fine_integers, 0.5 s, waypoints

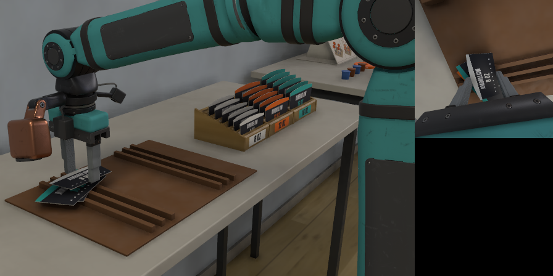R 659 -31 39, 0 0 -100, -100 6 0, 55. Camera 16 602 430, 48 -81 -34, -86 -51 2
65929,-3071,3913,21480,-22901,49,5485

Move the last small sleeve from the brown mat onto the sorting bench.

58406,-11466,5361,11301,-29329,-39,4704
